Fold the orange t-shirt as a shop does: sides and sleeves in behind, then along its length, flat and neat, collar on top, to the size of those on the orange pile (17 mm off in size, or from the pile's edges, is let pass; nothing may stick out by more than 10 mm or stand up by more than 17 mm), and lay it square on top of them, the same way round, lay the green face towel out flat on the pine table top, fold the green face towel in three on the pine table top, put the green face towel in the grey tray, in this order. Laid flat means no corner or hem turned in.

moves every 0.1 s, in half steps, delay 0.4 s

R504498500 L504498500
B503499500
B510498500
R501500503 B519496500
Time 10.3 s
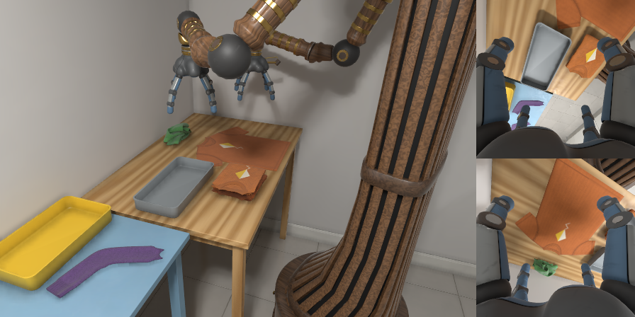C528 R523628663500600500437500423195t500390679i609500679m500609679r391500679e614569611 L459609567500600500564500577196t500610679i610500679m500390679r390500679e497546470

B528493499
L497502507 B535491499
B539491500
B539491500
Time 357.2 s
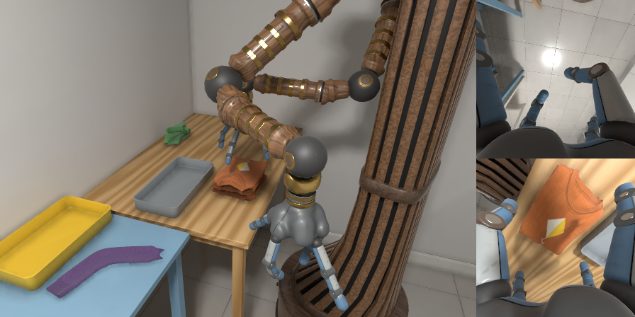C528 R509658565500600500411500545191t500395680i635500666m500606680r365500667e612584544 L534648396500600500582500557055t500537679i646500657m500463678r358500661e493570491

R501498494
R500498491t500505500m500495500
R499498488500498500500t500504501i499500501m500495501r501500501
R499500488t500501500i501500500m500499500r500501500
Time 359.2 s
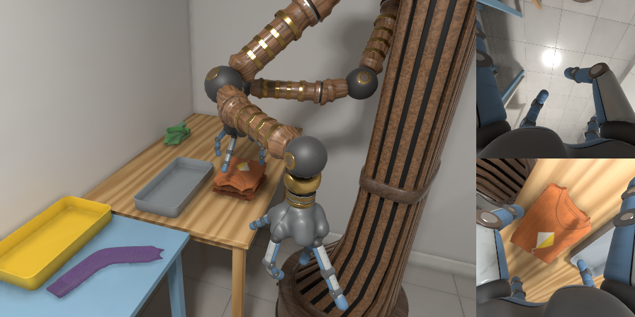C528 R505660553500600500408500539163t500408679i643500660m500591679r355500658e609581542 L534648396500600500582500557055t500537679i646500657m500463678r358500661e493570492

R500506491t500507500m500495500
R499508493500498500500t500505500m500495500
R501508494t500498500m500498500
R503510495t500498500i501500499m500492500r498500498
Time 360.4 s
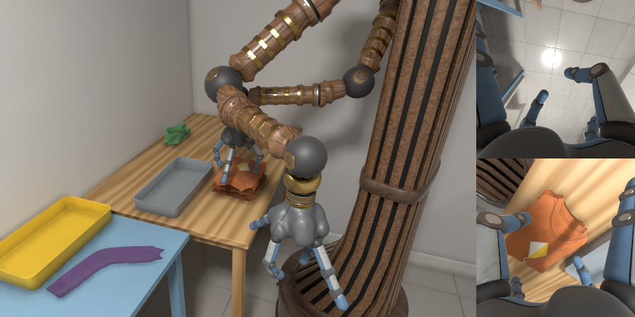C528 R503668548500600500406500535123t500429679i643500661m500571679r354500658e606580543 L534648396500600500582500557055t500537679i646500657m500463678r358500661e493570492

R502514501t500505500m500495500e492498503
R503512499t500501500m500499500
R503510499t500504499i502500498m500494499r502500502
R503506499t500502500i503500497m500498500r500499500
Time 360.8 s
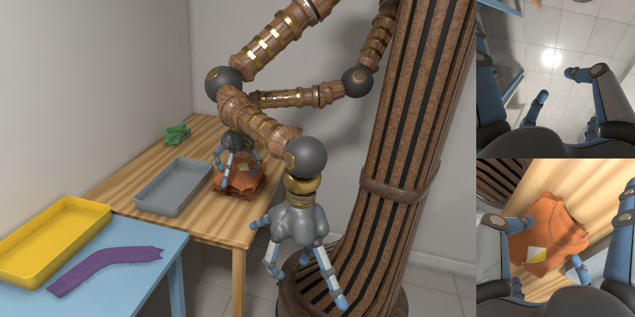C528 R503672547501600500406500535111t500435679i643500661m500566679r354500657e605581544 L534648396500600500582500557055t500537679i646500657m500463678r358500661e493570492

Rt500504500i503500497m500495500r501500501
Rt500508499i500500499m500489498r504500504
Rt500501500i504500496m500498500r500500499
Rt500504499i503500498m500494499r501500501
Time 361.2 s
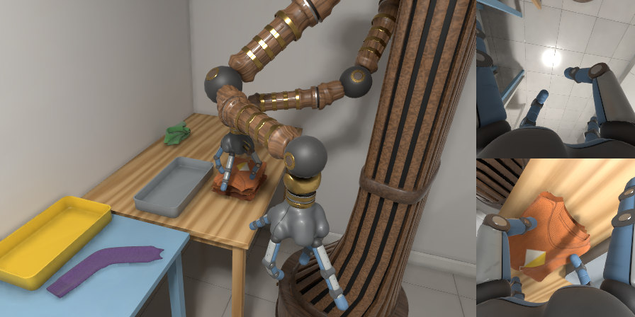C528 R503675547501600500406500535102t500439678i642500661m500561678r355500658e605581544 L534648396500600500582500557055t500537679i646500657m500463678r358500661e493570492

Rt500495501i507500494m500506501r496500496
Rt500496501i505500496r495500496
Ri503500497
hold
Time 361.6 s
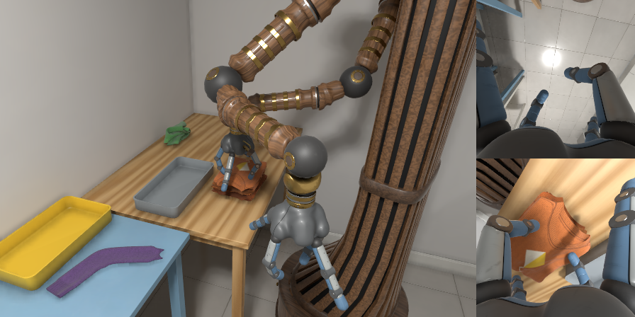C528 R503675547500600500406500535089t500445678i639500664m500554678r357500660e605581544 L534648396500600500582500557055t500537679i646500657m500463678r358500661e493570491

Ri502500498r499500499
Ri504500496
R502502501
R502506501
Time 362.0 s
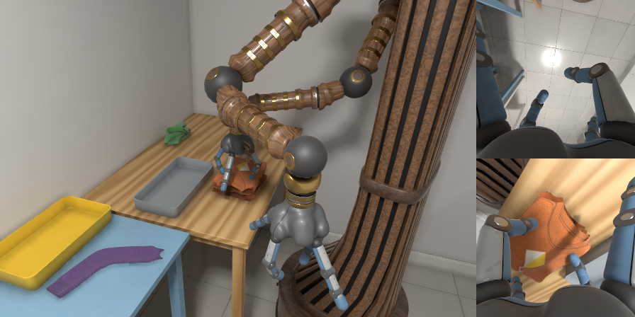C528 R503675547500600500406500535099t500440679i644500660m500559678r354500658e605581544 L534648396500600500582500557055t500537679i646500657m500463678r358500661e493570492

R504508500
R504508500
R504508502
R502506501
R502506501
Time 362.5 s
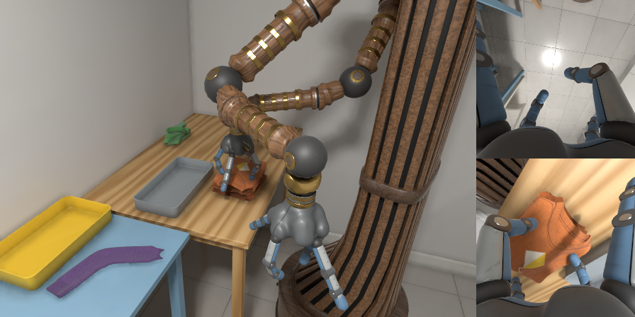C528 R503676547500600500406500535100t500440679i643500660m500559679r354500658e604581545 L534648396500600500582500557055t500537679i646500657m500463678r358500661e493570492

R504506502
R504506502
R503504499
R504506500m499501501
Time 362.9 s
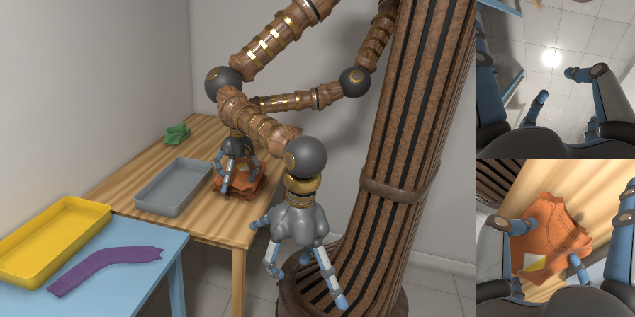C528 R503678547501600500406500535100t500440679i643500660m500559679r354500658e604581545 L534648396500600500582500557055t500537679i646500657m500463678r358500661e493570491

R504506502
R504508502m500502501
R504498500
hold
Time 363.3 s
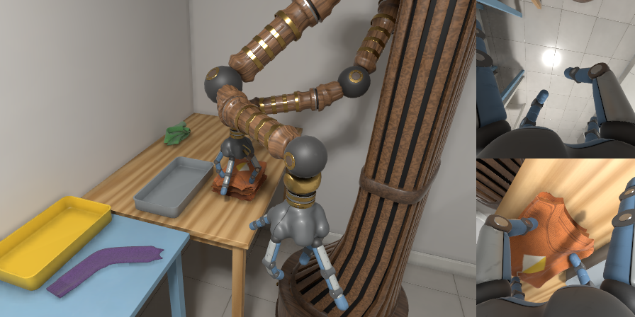C528 R503680547500600500406500535099t500440679i643500660m500559678r354500658e604581546 L534648396500600500582500557055t500537679i646500657m500463678r358500661e493570491

Rm500503501
hold
hold
hold
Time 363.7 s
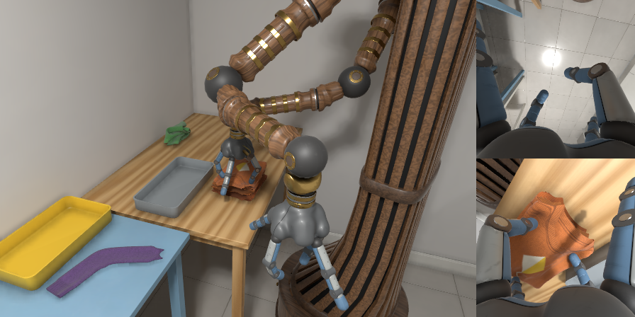C528 R503680547500600500406500534099t500440679i643500660m500559679r354500658e604581546 L534648396500600500582500557055t500537679i646500657m500463678r358500661e493570492

hold
Rt500498500m500504501
R501500503t500497500m500506500
R499500502t500496500m500507500
R499500502
R499500502t500496500m500507500
Rt500495500m500507500
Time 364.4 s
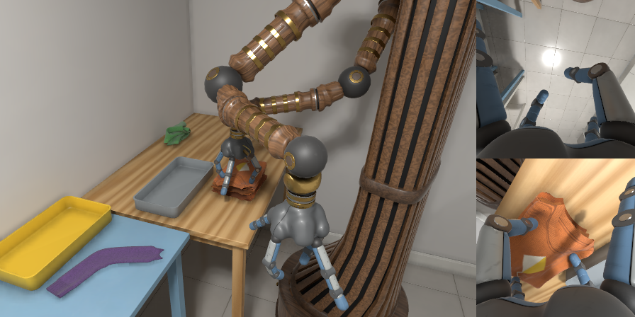C528 R503680547500600500406500535100t500440679i643500660m500560679r354500658e604581546 L534648396500600500582500557055t500537679i646500657m500463678r358500661e493570492

R502500501t500495500m500507500
R499500502t500494500m500507500
hold
R499500502t500495500m500506501
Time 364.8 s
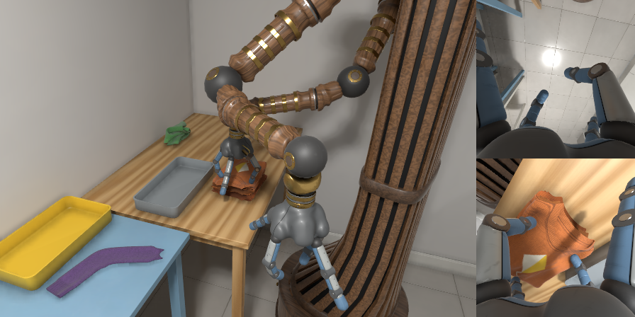C528 R502680547500600500406500535108t500437679i643500660m500564679r354500658e603581546 L534648396500600500582500557055t500537679i646500657m500463678r358500661e493570492

R499498502
Rt500499500i503500497m500502500
Rt500505500i501500499m500492499r502500502
Rt500511499i498500502m500485498r506500505
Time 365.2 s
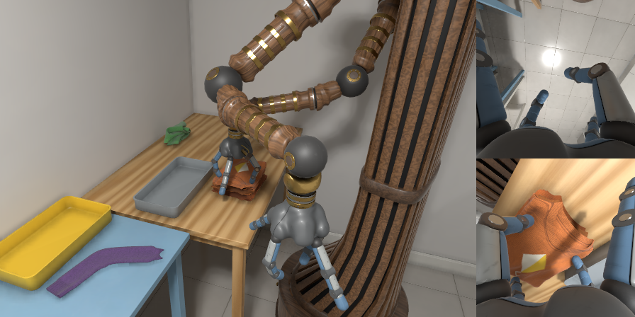C528 R501680548500600500406500535118t500432679i643500660m500569678r354500658e602581547 L534648396500600500582500557055t500537679i646500657m500463678r358500661e493570492

Rt500514498i495500504m500480497r507500506
Rt500511499i492500506m500486499r508500506
Rt500507500i492500506r508500506
Rt500504501i492500506r508500506
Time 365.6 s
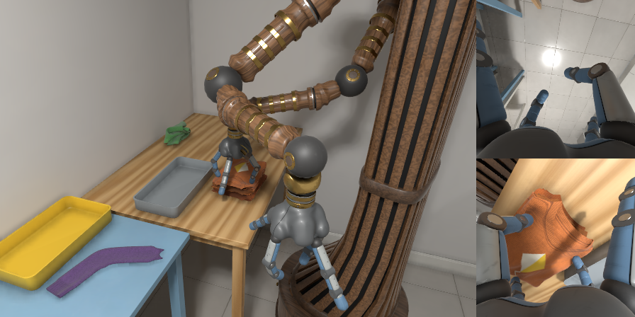C528 R501680548500600500406500535122t500430678i643500660m500571679r354500658e601581547 L534648396500600500582500557055t500537679i646500657m500463678r358500661e493570491

Rt500503501m500499501r508500505
Ri499500500m500500501r506500504
Rt500502500i505500496r502500501
Rt500502500i505500496m500499500r499500499
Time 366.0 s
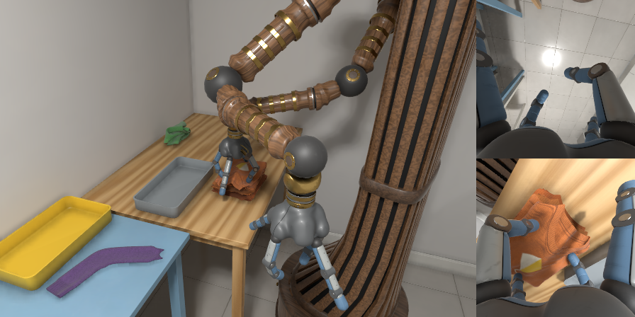C528 R501680548500600500406500535090t500443677i636500666m500553677r362500664e601581547 L534648396500600500582500557055t500537679i646500657m500463678r358500661e493570491

R502496501t500499500i510500492m500502500r496500497
R502490501t500492501i508500494m500509501r490500493
R503484499t500486500i516500487m500515501r487500490
R504480500t500496500i514500489m500504500r488500491
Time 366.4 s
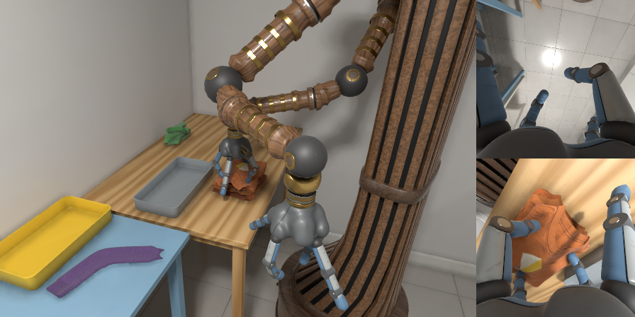C528 R501680548501600500406500535087t500446678i629500671m500553678r371500670e601580547 L534648396500600500582500557055t500537679i646500657m500463678r358500661e493570491

R504480500t500498500m500502500
R505480503t500499500i505500496m500502500
R506484501t500497500i502500498m500504500
R506488501t500501500m500499500
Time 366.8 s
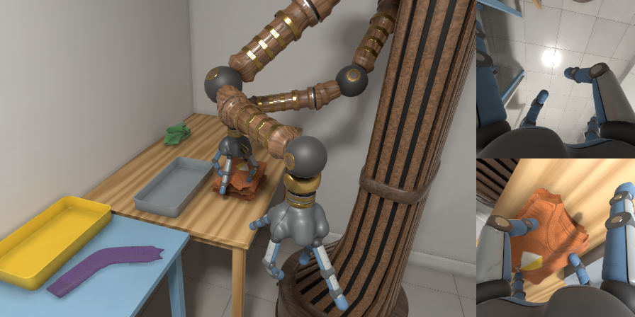C528 R501678548500600500406500535102t500439679i635500667m500560679r362500664e602580546 L534648396500600500582500557055t500537679i646500657m500463678r358500661e493570491

R506492501i502500498m500498500
R507494503t500501500i502500498m500499500
R507494503t500501500m500499500
R508494502t500504499i501500499m500494499r501500501
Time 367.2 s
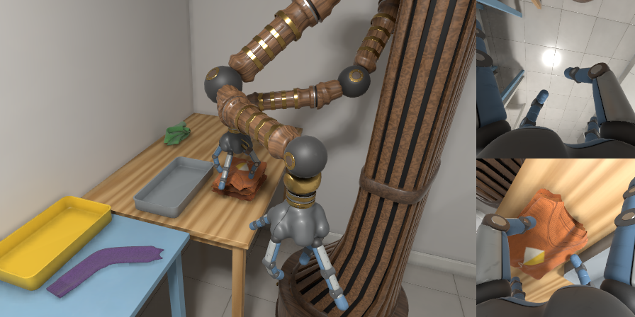C528 R501674548500600500406500535108t500436679i645500658m500563679r354500658e603581545 L534648396500600500582500557055t500537679i646500657m500463678r358500661e493570491

R509496500t500503500i503500497m500497500r500500499
R510498503t500505500i503500497m500495500
Rt500504500m500496500r499500499
R508498502t500505500m500496500
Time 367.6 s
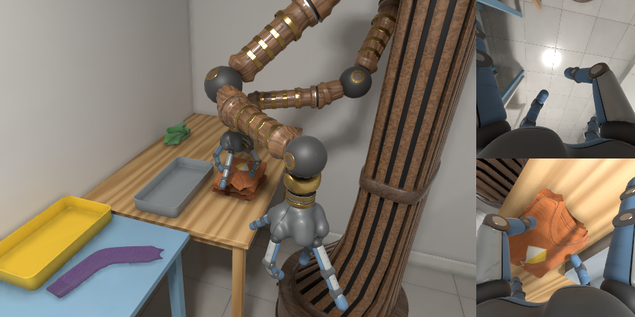C528 R502673548500600500406500535106t500437679i643500660m500563679r354500658e605581545 L534648396500600500582500557055t500537679i646500657m500463678r358500661e493570492

Rt500501500m500498500
Rt500505499i502500498m500493499r498500498
Rt500502500i504500497m500498500r497500497
Rt500504499i503500497m500494499r498500498
